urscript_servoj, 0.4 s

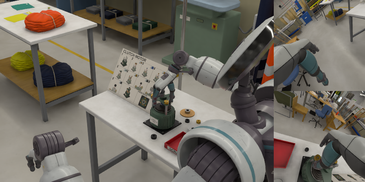R joints 70 50 -34 87 90 -83 -50, 747 -337 951, -1 -1 -100, 31 95 -1, 50, tips 23 10 154, 21 105 154, 9 54 93. L joints 40 39 11 121 41 -99 11, 635 436 1001, 0 0 -100, -100 0 0, 119, tips 21 13 152, 30 -130 154, 6 -130 154. Torso joints 469. Base. Camera -319 856 1924, 63 -60 -49, -69 -73 0
servoj([1.2236, 0.8662, -0.5853, 1.5139, 1.5630, -1.4533, -0.8788]) # right
rq_move(149) # right
set_thumb([0.023, 0.010, 0.154]) # right
set_index([0.021, 0.105, 0.154]) # right
set_middle([0.009, 0.054, 0.093]) # right
servoj([0.6897, 0.6813, 0.1971, 2.1032, 0.7136, -1.7238, 0.1926]) # left
rq_move(0) # left
set_thumb([0.021, 0.013, 0.152]) # left
set_index([0.030, -0.130, 0.154]) # left
set_middle([0.006, -0.130, 0.154]) # left
set_torso([0.469])
set_base([0.000, 0.000, 0.0000])

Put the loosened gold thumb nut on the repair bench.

servoj([1.2252, 0.8936, -0.5892, 1.4933, 1.5911, -1.4547, -0.9169]) # right
rq_move(150) # right
set_thumb([0.021, 0.011, 0.153]) # right
set_index([0.022, 0.106, 0.154]) # right
set_middle([0.009, 0.055, 0.093]) # right
servoj([0.6909, 0.6815, 0.1958, 2.1006, 0.7132, -1.7233, 0.1919]) # left
set_base([0.000, 0.000, -0.0001])
